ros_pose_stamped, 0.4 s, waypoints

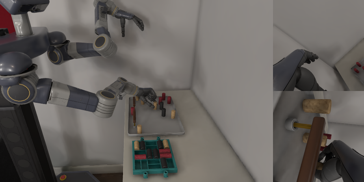R 602 133 892, 63 -48 -62, 60 80 0, 8, tips 15 29 125, 15 62 125, 6 43 72, -9 40 63, -21 39 57. L 490 305 1287, 31 8 -95, -95 12 -30, 96, tips 15 12 123, 21 -106 124, 4 -106 125, -13 -107 122, -28 -104 102. Base. Camera 464 -827 1471, 3 89 -45, 100 -5 -2
right_pose: {position: {x: 0.6018, y: 0.1332, z: 0.8917}, orientation: {x: 0.285, y: 0.852, z: -0.140, w: 0.416}}
right_gripper: {position: 0.0080}
right_thumb: {thumb_x: 0.0151, thumb_y: 0.0295, thumb_z: 0.1245}
right_index: {index_x: 0.0153, index_y: 0.0616, index_z: 0.1255}
right_middle: {middle_x: 0.0065, middle_y: 0.0433, middle_z: 0.0716}
right_ring: {ring_x: -0.0094, ring_y: 0.0399, ring_z: 0.0628}
right_little: {little_x: -0.0208, little_y: 0.0389, little_z: 0.0568}
left_pose: {position: {x: 0.4898, y: 0.3047, z: 1.2874}, orientation: {x: -0.658, y: 0.736, z: -0.073, w: 0.145}}
left_gripper: {position: 0.0960}
left_thumb: {thumb_x: 0.0151, thumb_y: 0.0120, thumb_z: 0.1231}
left_index: {index_x: 0.0211, index_y: -0.1057, index_z: 0.1242}
left_middle: {middle_x: 0.0040, middle_y: -0.1062, middle_z: 0.1253}
left_ring: {ring_x: -0.0125, ring_y: -0.1069, ring_z: 0.1215}
left_little: {little_x: -0.0281, little_y: -0.1044, little_z: 0.1022}
base: {forward: 0.0000, left: 0.0000, turn_left: 0.000}

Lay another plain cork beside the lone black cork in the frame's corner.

right_pose: {position: {x: 0.6019, y: 0.1263, z: 0.9103}, orientation: {x: 0.298, y: 0.854, z: -0.134, w: 0.404}}
right_gripper: {position: 0.0000}
right_thumb: {thumb_x: 0.0159, thumb_y: 0.0378, thumb_z: 0.1227}
right_index: {index_x: 0.0163, index_y: 0.0544, index_z: 0.1234}
right_middle: {middle_x: 0.0065, middle_y: 0.0435, middle_z: 0.0673}
right_ring: {ring_x: -0.0094, ring_y: 0.0399, ring_z: 0.0593}
right_little: {little_x: -0.0209, little_y: 0.0395, little_z: 0.0538}
left_pose: {position: {x: 0.4898, y: 0.3048, z: 1.2874}, orientation: {x: -0.658, y: 0.736, z: -0.073, w: 0.146}}
base: {forward: -0.0002, left: 0.0001, turn_left: 0.001}
